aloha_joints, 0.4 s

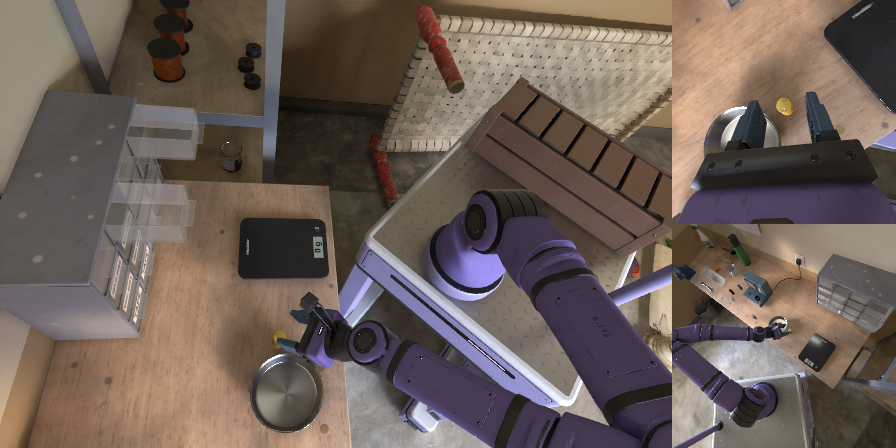R joints -48 65 -63 143 163 16 100, 629 -250 115, 23 -73 -64, -95 -31 0, 51. Camera 830 -149 896, -49 -22 -84, -64 75 18
[-0.830, 1.136, -1.107, 2.496, 2.851, 0.272, 1.743, 0.54]

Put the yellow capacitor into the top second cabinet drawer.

[-0.853, 1.188, -1.083, 2.490, 2.813, 0.280, 1.843, 0.54]
